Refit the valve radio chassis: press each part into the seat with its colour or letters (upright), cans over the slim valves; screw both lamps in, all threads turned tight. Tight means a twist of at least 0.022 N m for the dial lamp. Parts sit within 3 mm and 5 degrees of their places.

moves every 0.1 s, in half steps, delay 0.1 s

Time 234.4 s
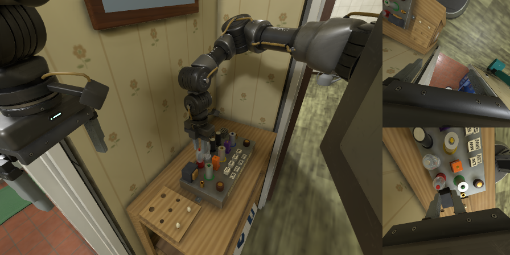C535 R502625386500600500577500436027e539526421 L449556299500600500471500404110e473479243

R469518423499426501500e436510450
R466520423499426501500e436510444 Le500500500
R467520425500428500500
R469518423500426500500
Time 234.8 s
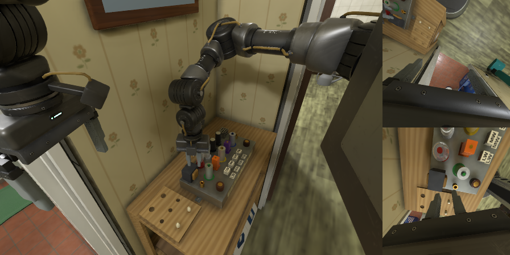C535 R495629368500600500600500490027e525527410 L449556299500600500471500404110e473479243

R469518423500426500500
R467520425500426500500
R469522426500428500500e449510428
R469524426499428501500e453508427
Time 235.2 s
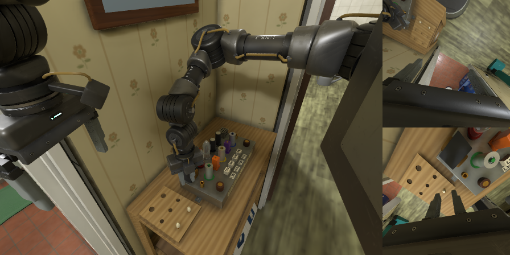C535 R489632354500600500593500537027e513530396 L449555299500600500471500404110e473479243

R470530428499426501500
R472538433500426500500
R476548443500430500500
R478554452499432501500
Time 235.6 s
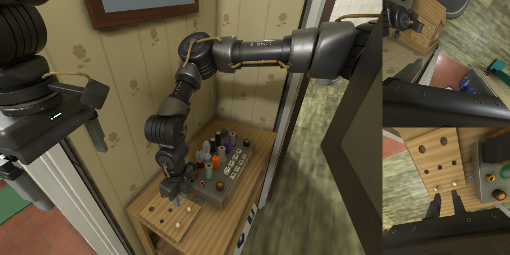C535 R482638339500600500561500579027e504533381 L449556299500600500471500404110e473479242

R485554468499442501500e488544457
R492546483499454501500e496540474
R498536491499466501500e502534490
R499522499501478501500e503524495
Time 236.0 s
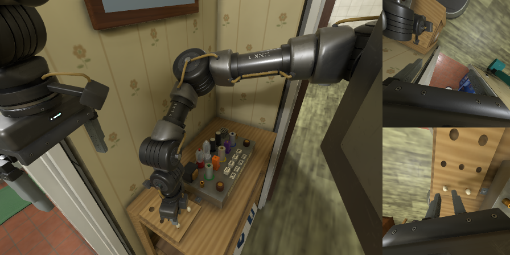C535 R478650330501600500517500598027e501541371 L449556299500600500471500404110e473479242

R500510500
R500502500
hold
hold
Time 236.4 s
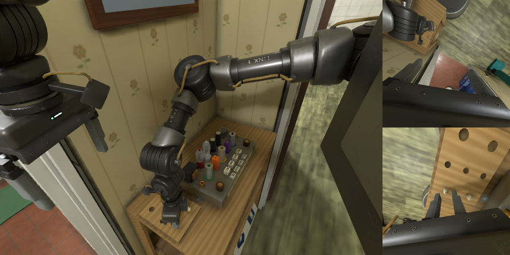C535 R478653329500600500508500600027e501544370 L449555299500600500471500404110e473479243

R501514499499500501500
R501530499
R503536500
R500530500
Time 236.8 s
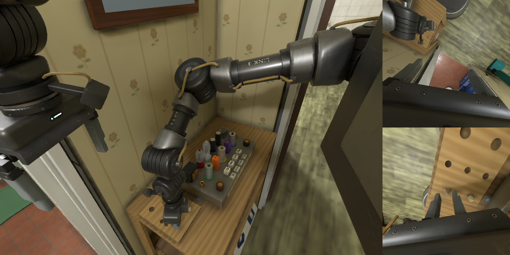C535 R478656329500600500508500600027e502547370 L449556299500600500471500404110e473479242

R500522500
R499510499e505514503
R500504500e504512504
hold
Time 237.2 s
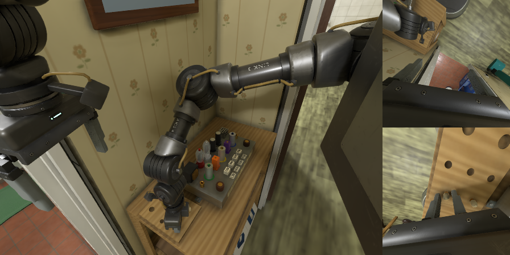C535 R478661329500600500508500600027e502551369 L449556299500600500471500404110e473479242

hold
R500498500500500500497
hold
R501500499500500500497
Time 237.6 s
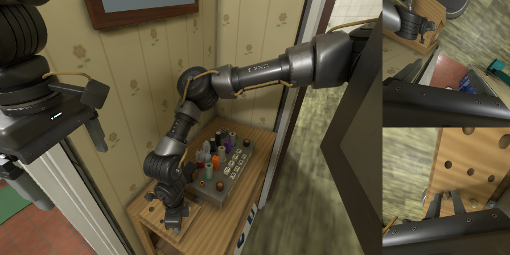C535 R478661329500600500508500600024e503552370 L449555299500600500471500404110e473479243

hold
R500500500500500500497
hold
R500498500500500500497
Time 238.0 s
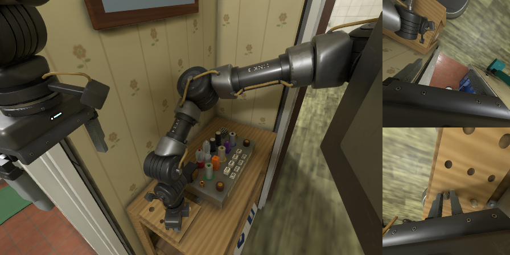C535 R478661329500600500508500600018e503552369 L449556299500600500471500404110e473479243

hold
R500500500500500500497
hold
R500500500500500500497
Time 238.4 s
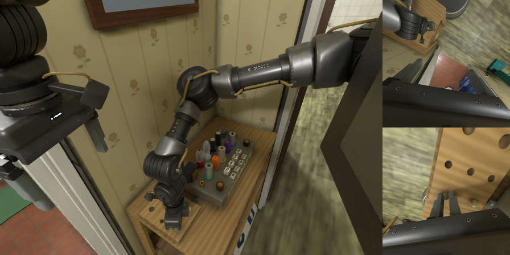C535 R478661329500600500508500600014e503551370 L449556299500600500471500404110e473479243

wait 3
R501482501500496500500
R503466503500490500500
R512458516500470503500
R521460532500448503500
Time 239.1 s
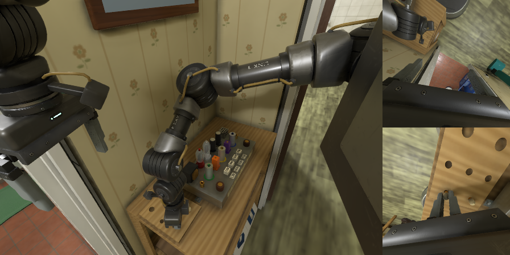C535 R478659329500600500506500600013e502549371 L449556299500600500471500404110e473479243

R530460546500432503500e519462563
R533462551498426504500e526464571
R535464554498424504500e531464574
R537464553498422504500e538472576
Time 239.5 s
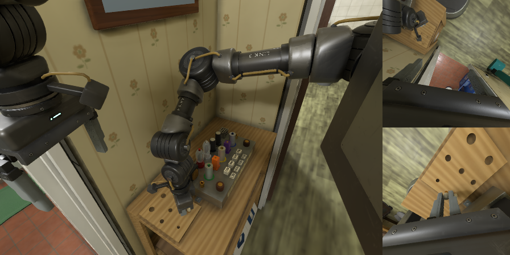C535 R484649338497600498461500592013e505541382 L449556299500600500471500404110e473479242

R537464553497422503500
R537466553496422501500e548474575
R537470553496424501500e552482569
R539472556494424503500e556478568
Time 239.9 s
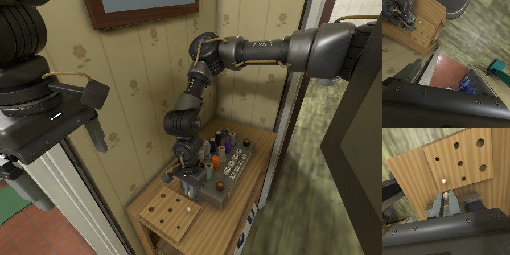C535 R492642349496600494418500557013e514534397 L449556299500600500471500404110e473479242

R539480556494424503500e559492563
R538492552496430501500e552496552
R530510540497440500500e534502532
R517522525497452500500e515512511
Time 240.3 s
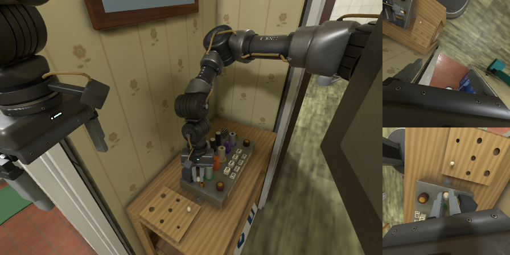C535 R500638361499599489400500507013e525532411 L449555300500600500471500404110e473479242

R508524512499468499500e504514502
R503522503499482499500
R500512500
hold
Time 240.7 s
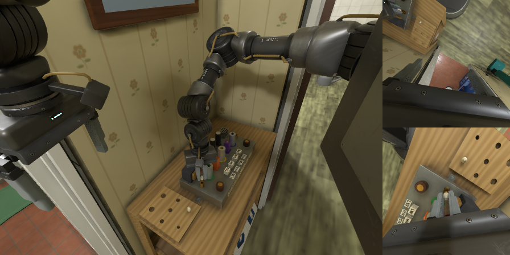C535 R502642364503599488402500482013e527534412 L449556299500600500471500404110e473479242

R501500499
hold
hold
hold
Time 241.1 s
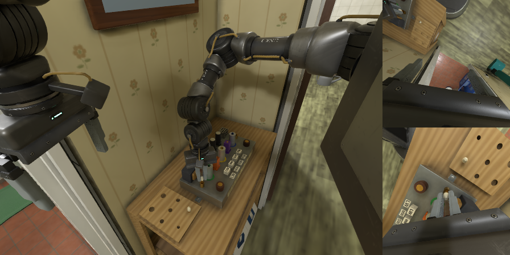C535 R502643364503599488402500481013e527535412 L449555299500600500471500404110e473479243

R500506500
R500510500
R500510500
R499506501
R500502503
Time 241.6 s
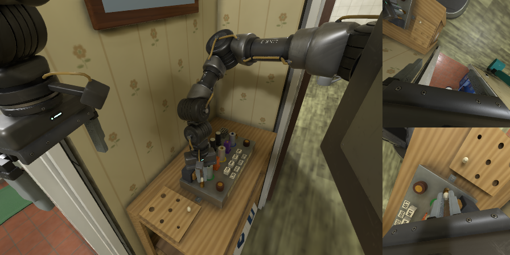C535 R502644364503599488402500481013e527536412 L449556299500600500471500404110e473479243

R500502503
R500500503
R500500503501500501500
R500502503507500502500
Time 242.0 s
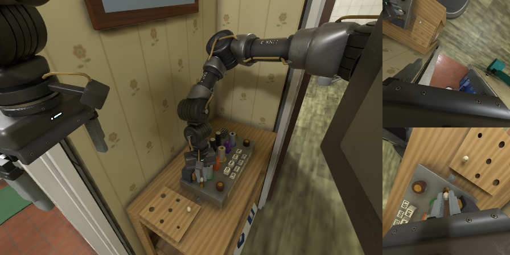C535 R502645365503599488402500481013e527536412 L449556299500600500471500404110e473479243

R500502500514500504500
R501502499517500504500
R500504497517500504500e477506478
R502504496e488516484
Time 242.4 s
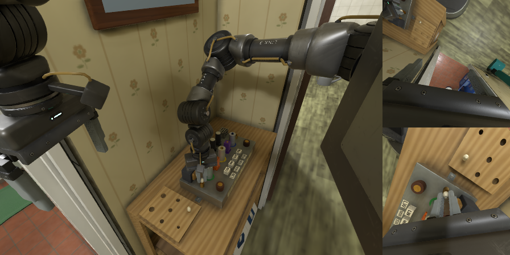C535 R502645365500600496402500481014e524536409 L449556299500600500471500404110e473479242

R500506494e500522494
R500508494500500500500
hold
hold
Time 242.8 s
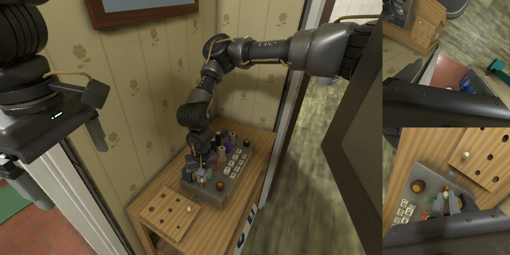C535 R502645365499600501402500481013e524538408 L449555300500600500471500404110e473479243

hold
R500508494499546499500
R500506494497592500500
R500506494497614500500
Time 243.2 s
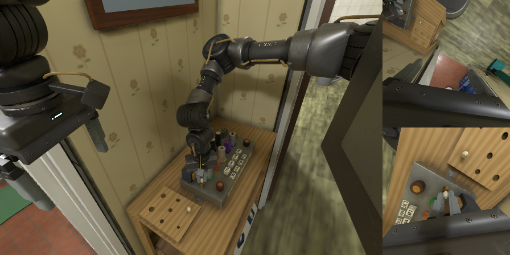C535 R502645365500600501400500493013e524539408 L449556299500600500471500404110e473479243

R500506494497616500500
R499506496499620501500
R497506494499618501500e508518503
R496506496499618501500
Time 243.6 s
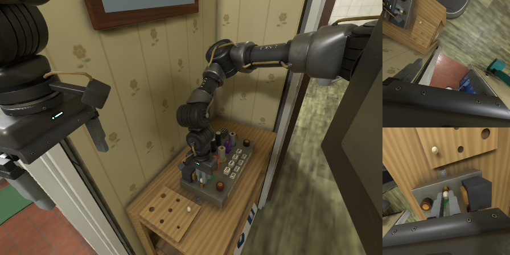C535 R502645365500600500427500569013e527543410 L449555299500600500471500404110e473479242

R496506496499618501500
R496506498499618501500
R496504498499618501500
R494504500500618500500e507516502
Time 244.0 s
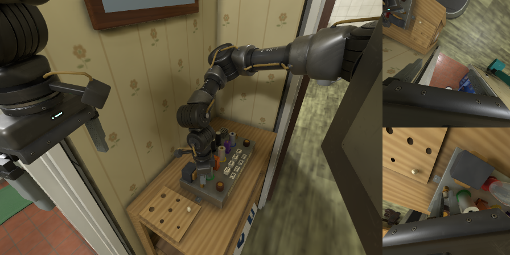C535 R503645364500600500502500600013e528547410 L449555299500600500471500404110e473479242

R496504501500618500500
R496504501499620501500
R496504501499620501500e510514502
R497504503500618500500
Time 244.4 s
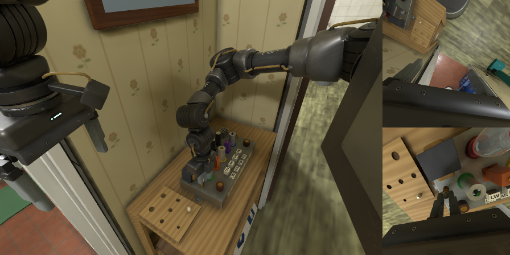C535 R502646364500600500576500565013e530550411 L449555299500600500471500404110e473479242

R497504503500618500500
R498504504500618500500
R498504504500620500500e499496501
R501502504500618500500
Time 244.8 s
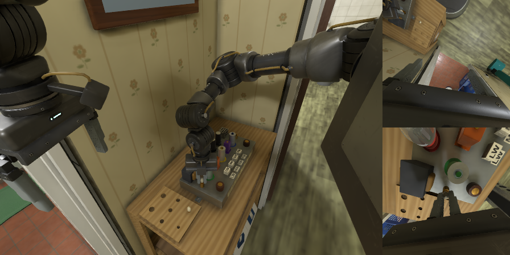C535 R502646363500600500600500496013e532553411 L449555299500600500471500404110e473479242

R501502504500618500500
R503502503500618500500e503504500
R503502503500618500500e494490500
R504502502500618500500
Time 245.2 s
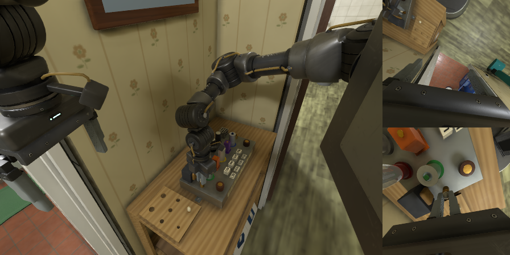C535 R502646364499600500556500417013e532553411 L449556299500600500471500404110e473479242

R504502502499612499500
R504502502499574499500
hold
hold
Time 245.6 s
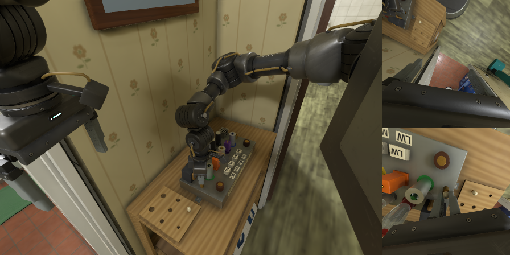C535 R501646364499600500490500400013e532553411 L449556299500600500471500404110e473479243

hold
R504502499499500499509
hold
hold
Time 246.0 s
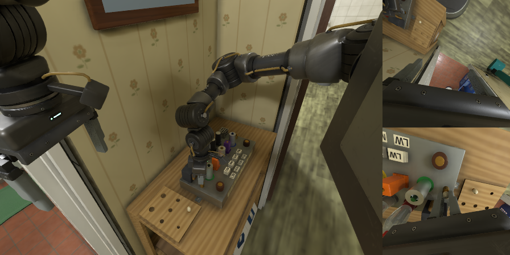C535 R502646364499600500485500401019e532554411 L449556299500600500471500404110e473479243

hold
R501500499500492500500
R500500500500452500500e493488498
R500498500500410500500
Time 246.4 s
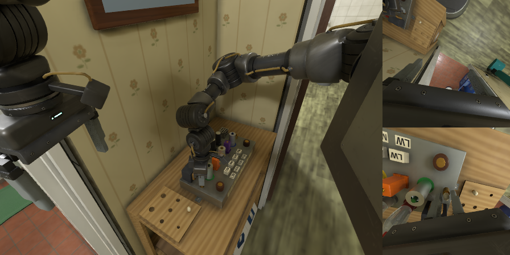C535 R502646364500600500487500401022e532554411 L449555299500600500471500404110e473479243

R500498500501388501500
R501500499501384501500
R500500500500380500500e489482497
R500498500501380499500
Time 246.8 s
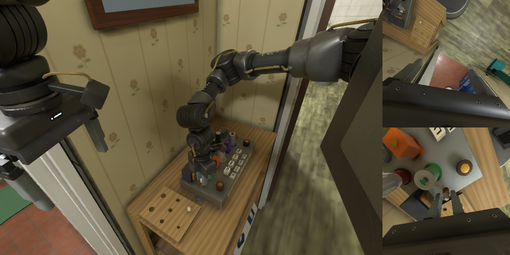C535 R502646364499600500556500417022e531551411 L449556299500600500471500404110e473479243

R499498499500382500500
R499500499500382500500
R500500500500382500500e490480498
R501500501500380500500
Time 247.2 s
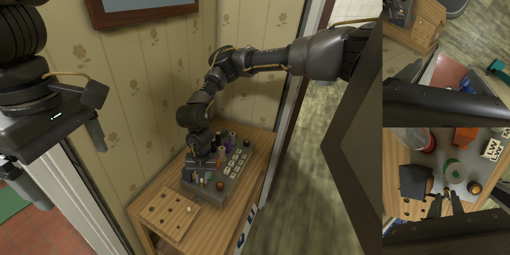C535 R502646364500600500600500499022e529548411 L449556299500600500471500404110e473479243

R500498500500382500500
R501500499500384500500
R499498499500382500500e489484494
R500500500500380500500
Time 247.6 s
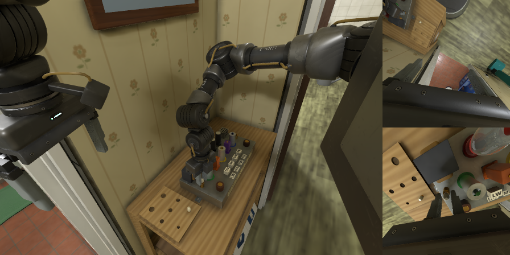C535 R502646364500600500567500575022e527544410 L449556299500600500471500404110e473479243

R500500500499380501500e489480494
R503500500500382500500
R500498500500382500500
R500498500500382500500
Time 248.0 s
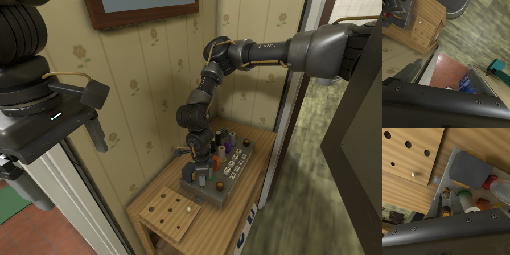C535 R502646364500600500498500600022e524540408 L449556299500600500471500404110e473479242

R500500500500382500500
R500500500500388500497e499500499
R500500500499428501500
hold
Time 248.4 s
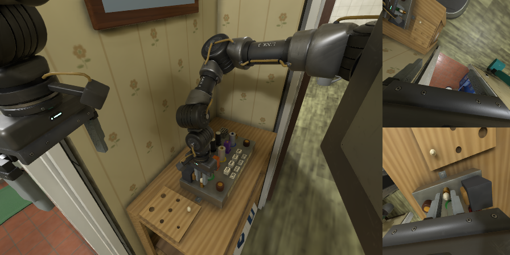C535 R502646364500600500420500559022e523538407 L449556299500600500471500404110e473479242

R500498500500496500497
hold
R499500499500500500497
hold
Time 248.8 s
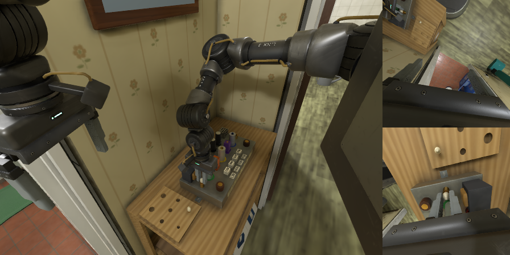C535 R502646364500600500417500555014e523538408 L449555299500600500471500404110e473479242

R499500499500500500497
hold
hold
R500500500500510500500
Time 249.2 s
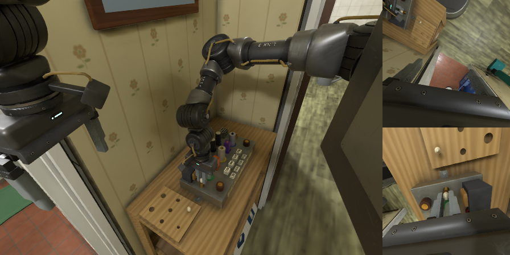C535 R502646364500600500417500555013e523538408 L449555300500600500471500404110e473479242

R500500500500550500500
R500500500500592500500
R499500499500616500500
R499500499500620500500e511518506
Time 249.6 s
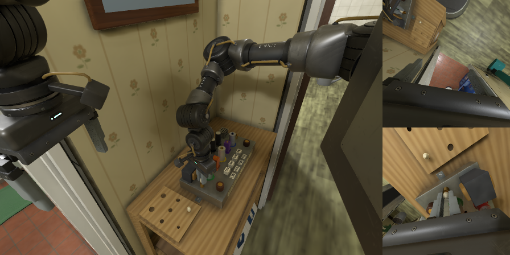C535 R502646364501600500440500580013e524540408 L449556299500600500471500404110e473479242

R499502499500620500500
R499502499501622501500e508516503
R500502500501622501500
R500502500500622500500
